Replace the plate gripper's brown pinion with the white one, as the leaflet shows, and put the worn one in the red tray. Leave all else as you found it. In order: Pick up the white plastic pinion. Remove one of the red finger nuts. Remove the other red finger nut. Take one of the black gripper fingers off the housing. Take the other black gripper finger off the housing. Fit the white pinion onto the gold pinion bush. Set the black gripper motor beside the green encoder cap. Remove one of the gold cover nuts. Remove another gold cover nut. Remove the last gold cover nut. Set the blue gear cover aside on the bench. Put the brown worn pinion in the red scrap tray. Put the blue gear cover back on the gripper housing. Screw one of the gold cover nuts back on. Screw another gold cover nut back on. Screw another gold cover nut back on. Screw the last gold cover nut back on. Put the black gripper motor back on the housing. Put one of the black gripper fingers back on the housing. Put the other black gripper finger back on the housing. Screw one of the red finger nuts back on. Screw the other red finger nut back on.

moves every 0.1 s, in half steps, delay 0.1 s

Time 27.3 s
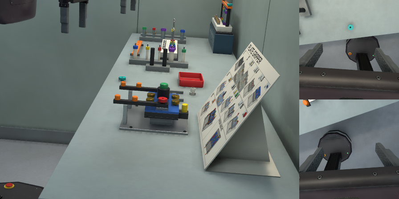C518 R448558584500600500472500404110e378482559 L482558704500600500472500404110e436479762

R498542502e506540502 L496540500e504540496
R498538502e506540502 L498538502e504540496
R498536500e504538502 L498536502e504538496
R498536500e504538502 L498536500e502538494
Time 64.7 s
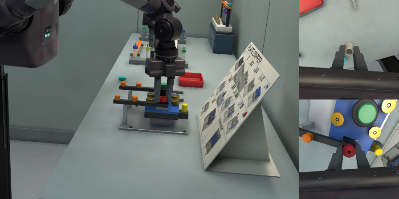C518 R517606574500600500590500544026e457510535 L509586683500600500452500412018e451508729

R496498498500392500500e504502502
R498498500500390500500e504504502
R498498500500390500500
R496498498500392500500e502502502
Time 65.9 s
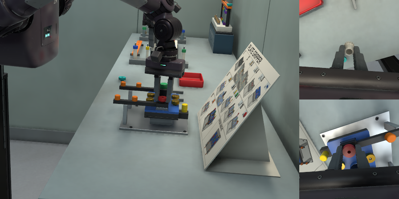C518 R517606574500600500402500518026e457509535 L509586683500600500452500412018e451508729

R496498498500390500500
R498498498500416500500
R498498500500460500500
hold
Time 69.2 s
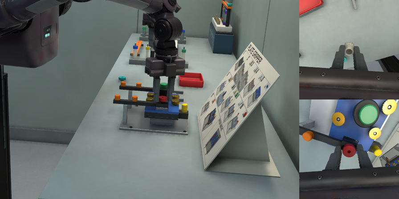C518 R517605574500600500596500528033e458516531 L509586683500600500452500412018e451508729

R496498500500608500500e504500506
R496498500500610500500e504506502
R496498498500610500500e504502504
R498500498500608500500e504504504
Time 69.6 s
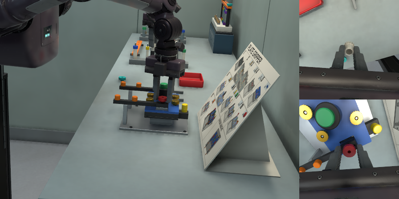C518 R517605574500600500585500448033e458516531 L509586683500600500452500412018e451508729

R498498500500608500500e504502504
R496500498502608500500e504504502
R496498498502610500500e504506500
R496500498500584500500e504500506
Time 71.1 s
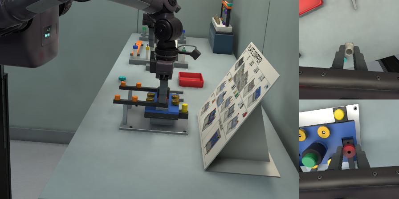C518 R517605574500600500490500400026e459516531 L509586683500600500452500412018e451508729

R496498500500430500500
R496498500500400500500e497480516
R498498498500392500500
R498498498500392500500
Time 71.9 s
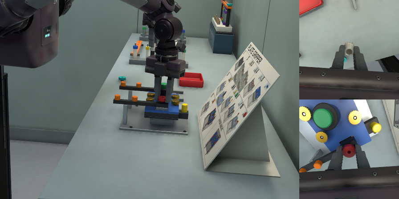C518 R517605574500600500593500463026e457510535 L509586683500600500452500412018e451508729

R498498498500390498500
R498498498502392500500e504506500
R498498498500392500500e504508502
R496500500500390500500e504504504
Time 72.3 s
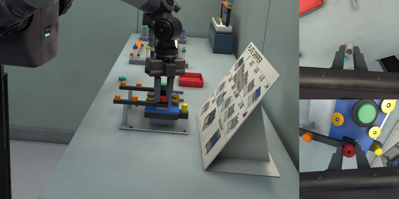C518 R517605574500600500590500544026e457510534 L509586683500600500452500412018e451508729

R496498500500390498500
R498498498500390500500e502498506
R498498498500392500500e506508502
R498498498500392500500
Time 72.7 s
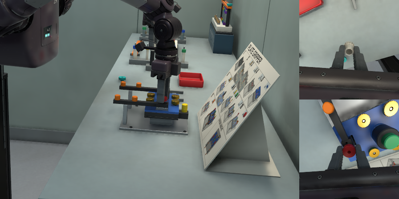C518 R517605574500600500527500596026e457510535 L509586683500600500452500412018e451508729

R496498498500390500500e504502502
R496498500500390500500e504508498
R498500498500392500500
R498498500500392500500e504502504
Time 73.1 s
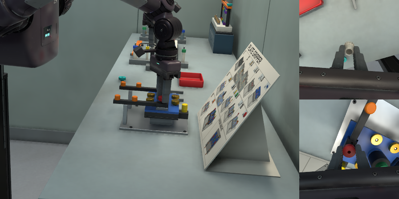C518 R517605574500600500447500585026e457510535 L509586683500600500452500412018e451508729

R498496500500390500500
R498496498500390500500e502504502
R496494498500390500500e502506500
R496494498500392500500e502500502
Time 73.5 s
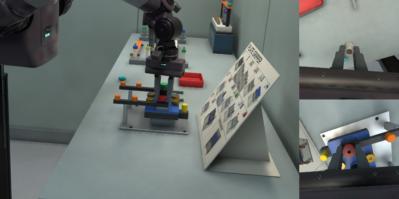C518 R517605574500600500402500517026e457509535 L509586683500600500452500412018e451508729

R496494498500392500500
R498496498500416500500
R498494500500460500500
hold
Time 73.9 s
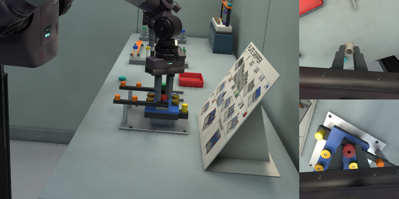C518 R517604574500600500416500445026e456507536 L509586683500600500452500412018e451508729

hold
hold
R496486498502526500500
R492472497502554500500
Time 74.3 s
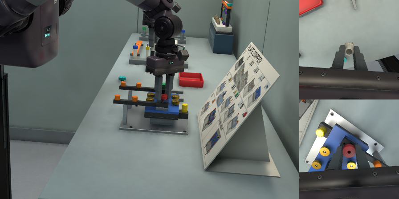C518 R517604574500600500417500444026e456507536 L509586683500600500452500412018e451508729

R475470488500572500500
R453476480500582500500
R432486471500586500500
R416494466500588500500
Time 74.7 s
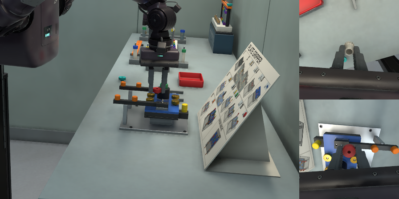C518 R510598572501600500400501497026e452507530 L509586683500600500452500412018e451508729

R409500463500588502500
R405506461500586502500e445514438
R407516461500586500500e438506447
R408528465500588500500e442516449
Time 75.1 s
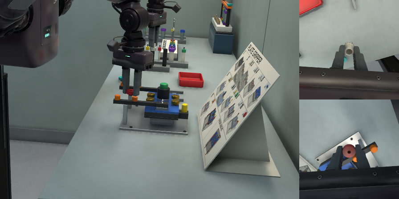C518 R490599563501600500420500560026e440511514 L509586682500600500452500412018e451508729

R414542467500588502500e452534450
R424556470500588502500e461542455
R442572478500588500500
R459580485500588500500
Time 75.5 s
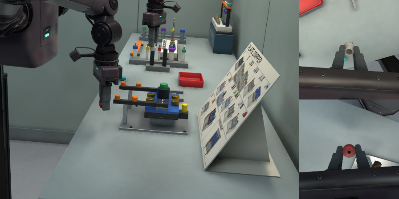C518 R473610556500600500475500597026e428517502 L509586682500600500452500412018e452508729

R475574490500586500500
R488560497500580500500
R496542500500552500500
R498528500500522500500
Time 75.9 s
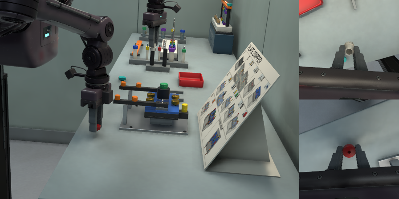C518 R469625554500600500535500594026e429527499 L509586682500600500452500412018e452508729

R498514500
hold
hold
R498498500500500500514
R498498500500500500510
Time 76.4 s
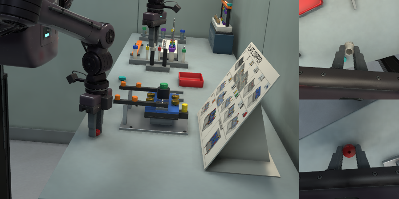C518 R468628554500600500540500592026e430529499 L509586682500600500452500412018e452508729

hold
hold
hold
hold
R498494500500504500500
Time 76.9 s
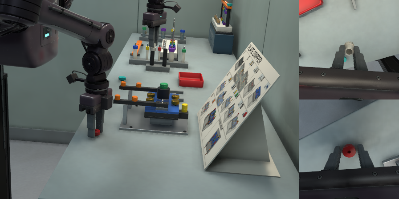C518 R469628554500600500540500592036e430529499 L509586682500600500452500412018e452508729

R498470500500520500500
R500442502500540500500
R507420513500558500500
R518410525500570500500e509456519
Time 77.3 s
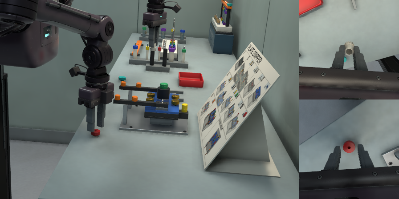C518 R469621554500600500554500584036e428527498 L509586682500600500452500412018e452508729

R535416541500574500500e529436540
R548428556500574500500e546426560
R557444566500574502500e557436568
R563456571500576502500e565458571
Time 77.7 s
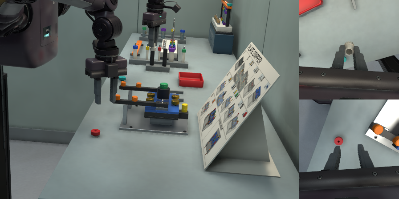C518 R476603563500600500590499544036e432514506 L509586682500600500452500412018e452508729

R567468575500576500500e564464579
R566478577500574498500e562472583
R568486577500574498500e562490581
R568490577502576500500e562506581
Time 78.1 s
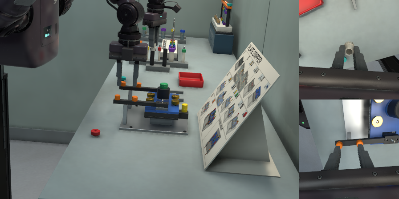C518 R491596580500600500599500487036e446505523 L509586683500600500452500412018e452508729

R568494577502576500500e554502588
R568498577500574498500e549504594
R567504575500574498500e549522594
R563514573500574498500e541528595
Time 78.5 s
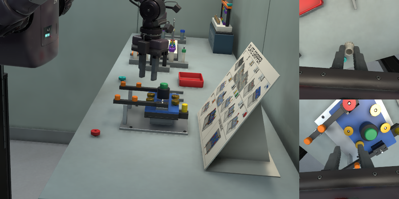C518 R507595597500600500576500435036e458506543 L509586683500600500452500412018e452508729

R550532556500574498500e532532579
R533544537500572498500e530542550
R517544513502556498500e525542520
R502536500502536498500
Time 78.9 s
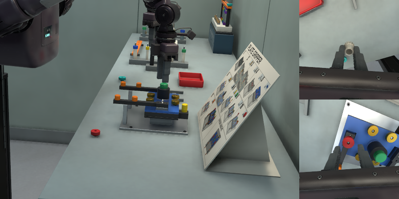C518 R518601611500600499530500404036e465513560 L509586683500600500452500412018e451508729

R496520496500518498500
R496506498500506500500
hold
hold
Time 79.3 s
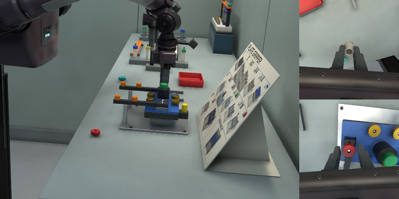C518 R519606611500600500512500401036e467517559 L509586682500600500452500412018e451508729

R498498498500500498464
hold
hold
hold
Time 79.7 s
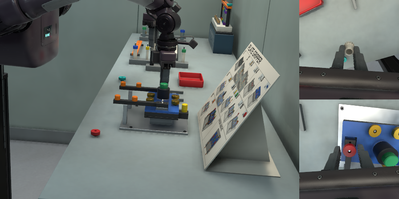C518 R519606611500600500512500401036e467517559 L509586683500600500452500412018e451508729

hold
hold
R496498498500492500500
R496500498500452500500
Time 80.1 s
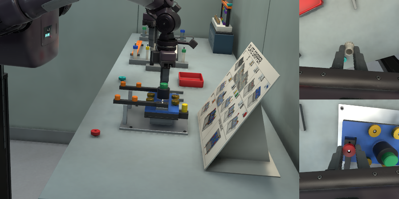C518 R519606611500600500512500401025e467517559 L509586683500600500452500412018e451508729

R498500498500412500500
R498500500500394500500e488474521
R498500500500392500500
R498500500500392500500
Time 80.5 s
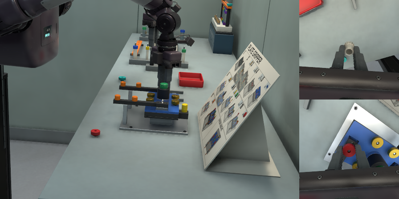C518 R519606611500600500563500422025e466513561 L509586683500600500452500412018e451508729

R498500500500390500500
R498500500500390500500
R496500500500392498500
R496500500500392498500e497494510
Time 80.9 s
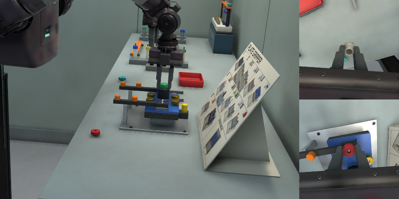C518 R519606611500600500600500495025e463508565 L509586683500600500452500412018e452508729

R496500500500392500500e504506502
R496500500500392500500e504506502
R496500500500392500500e502502504
R496500500500390500500e502504504
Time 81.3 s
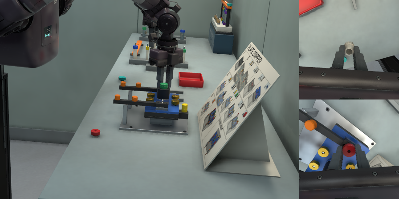C518 R519606611500600500571500570025e462506566 L509586683500600500452500412018e452508729

R496500500500390500500e502504504
R496500500500392500500e502504502
R496500500500392500500e504506500
R496500498502392500500e504506502
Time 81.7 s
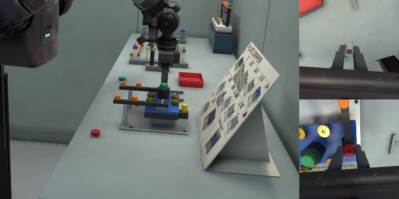C518 R519606611500600500495500600025e462506566 L509586683500600500452500412018e451508729

R496500498502392502500e504506502
R496500498500392500500e504504504
R496498498500392500500e504504502
R496498498500390500500e502504504
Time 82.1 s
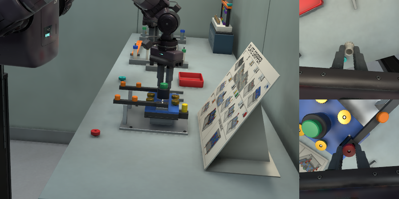C518 R519606612500600500423500564025e462506566 L509586683500600500452500412018e451508729

R496498498500390500500e502504504
R496498498500392500500e504506504
R496498498500392500500e506508502
R498498498500392500500
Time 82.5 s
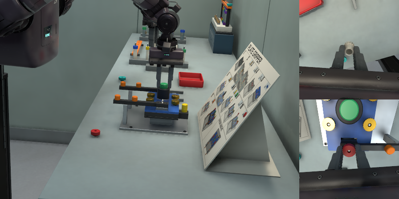C518 R519606612500600500401500486025e462506566 L509586683500600500452500412018e451508729

R498498498500400500500
R498498498500436500500
hold
hold
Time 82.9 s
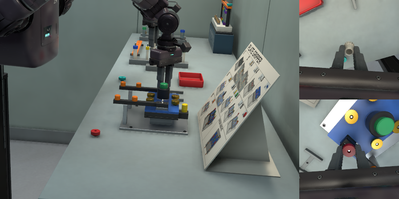C518 R519606611500600500432500426025e460504568 L509586683500600500452500412018e451508729

hold
R496498498500500500515
R496498498500500500508
hold
hold
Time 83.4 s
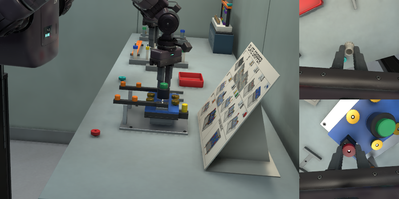C518 R519606611500600500433500426026e460503568 L509586683500600500452500412018e452508729

hold
R498500498
R498500498500524500500
R498500498500568500500
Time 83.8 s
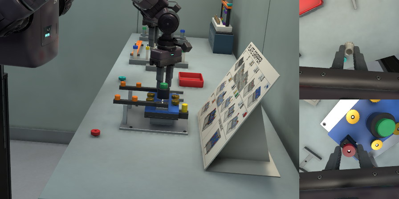C518 R519606611500600500431500427033e460503568 L509586683500600500452500412018e451508729

R498498500500600500500
R496498498500608500500
R496498498500608498500
R496500500500608500500
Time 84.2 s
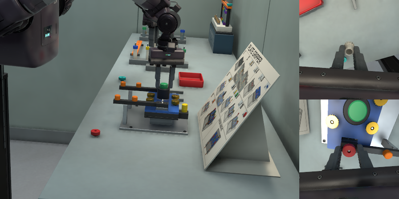C518 R519606611500600500400500492033e463508564 L509586683500600500452500412018e452508729

R498500500500610500500
R498498498500610500500
R496498498500608500500
R498498498500608500500e510524497
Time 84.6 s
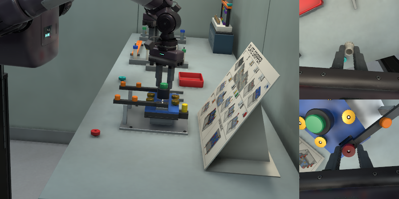C518 R519606612500600500428500569033e466514561 L509586683500600500452500412018e451508729

R496500498500608500500e506514502
R496500500500608500500e502506504
R496498500500608500500e502502506
R498498498500608500500e502502506
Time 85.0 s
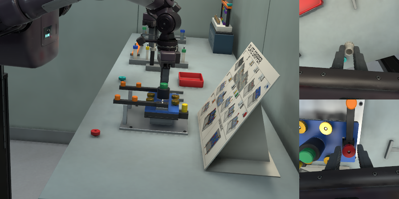C518 R519606612500600500502500600033e467517559 L509586683500600500452500412018e451508729

R498498498500608500500e502500506
R498498498500610500500e502502506
R496498498500610500500e502502506
R496500498500608500500e502504506
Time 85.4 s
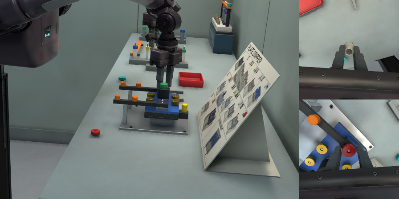C518 R519606611500600500576500565033e467517559 L509586683500600500452500412018e451508729

R498498498500608500500e502504506
R496498498500610500500e504506506
R496498500500610500500e502502506
R498500498500608500500e501500508
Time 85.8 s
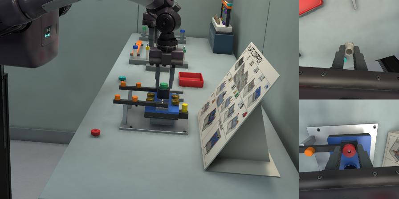C518 R519606611500600500599500487033e467517559 L509586683500600500452500412018e451508729

R498500498500608500500e502504504
R496498498500608500500e502504504
R496498498500584500500
R496498498500540500500
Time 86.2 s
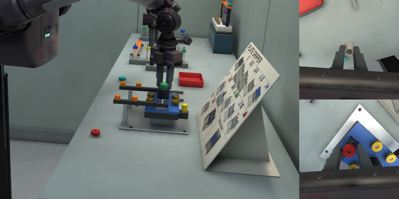C518 R519606611500600500560500420033e467517559 L509586683500600500452500412018e451508729

hold
hold
R498500500
hold
R496498498500500500467
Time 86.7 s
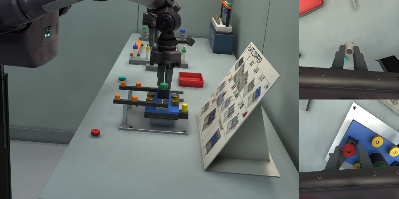C518 R519606611500600500551500414033e468518559 L509586683500600500452500412018e451508729

R496498498
hold
hold
hold
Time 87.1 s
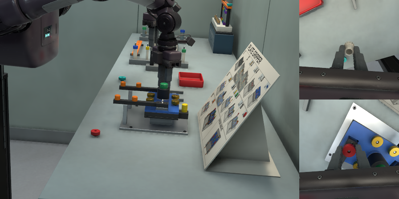C518 R519606611500600500551500414026e468518559 L509586683500600500452500412018e451508729

hold
R496500500500474500500
R496500500500430500500e493482512
R496500500500400498500
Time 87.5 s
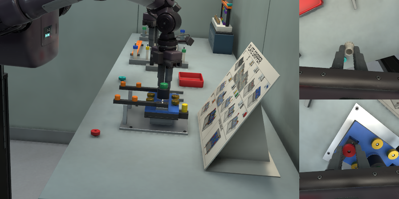C518 R519606611500600500564500423026e468518559 L509586683500600500452500412018e451508729

R498500500500392500500
R498500500500392500500e489476519
R498500500502392500500
R498500500500392500500
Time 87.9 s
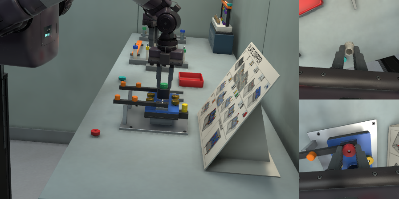C518 R519606611500600500600500494026e465512562 L509586683500600500452500412018e452508729

R496500500500392498500
R496500500500390500500
R496500500500390500500e497496512
R496500500500392500500e504508500
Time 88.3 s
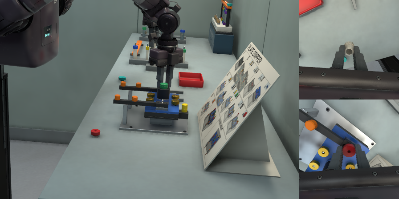C518 R519606611500600500571500571026e462506566 L509586683500600500452500412018e452508729

R496500500502392500500e504506500
R498500500502390500500e502504502
R496500500502392500500e502504504
R496500500500392500500e502504502
